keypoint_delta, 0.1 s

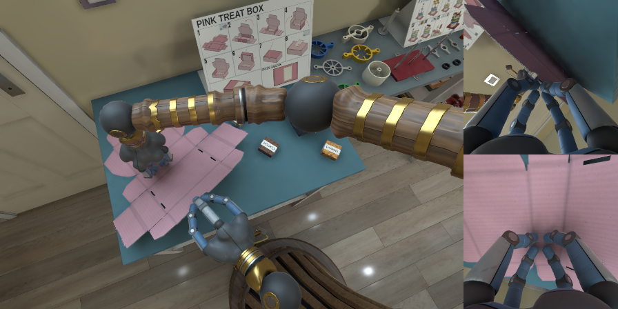R -243 741 273, -1 100 1, 0 1 -100, 22, tips 0 -21 180, 21 1 180, -1 20 180, -21 1 180. L -72 634 112, -64 35 69, 24 94 -25, 8, tips 0 12 176, 16 0 179, 0 -16 179, -16 0 179. Base. Camera 763, 2 93 38, 100 -2 0

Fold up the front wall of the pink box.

R503517497502500504503499495t500501500i502500501m504505502r499505501 L483476515501507499498491503t500509504i500500500m500499501r500500500 B500500500
